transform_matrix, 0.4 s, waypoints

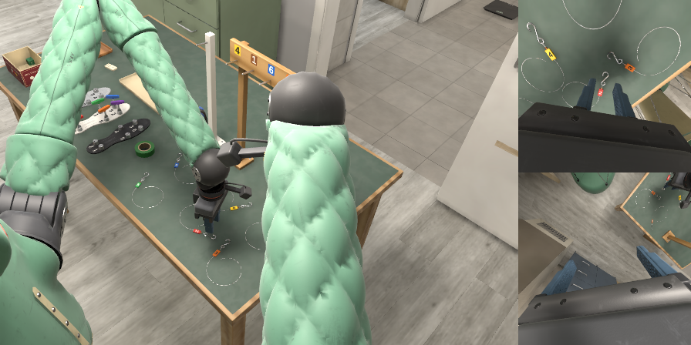R 544 12 493, 0 0 -100, 0 100 0, 110. L 445 372 61, -1 0 -100, -42 -91 0, 32. Camera 429 -377 1006, 12 69 -71, 99 -12 5
right matrix: -1.000 0.002 -0.002 0.544 0.002 1.000 -0.002 0.012 0.002 -0.002 -1.000 0.493; gripper: 0.110
left matrix: 0.906 -0.423 -0.005 0.445 -0.423 -0.906 0.000 0.372 -0.005 0.003 -1.000 0.061; gripper: 0.032

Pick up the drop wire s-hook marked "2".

right matrix: -1.000 0.002 -0.002 0.543 0.002 1.000 -0.002 0.011 0.002 -0.002 -1.000 0.493
left matrix: 0.901 -0.434 -0.002 0.445 -0.434 -0.901 -0.001 0.372 -0.002 0.002 -1.000 0.052
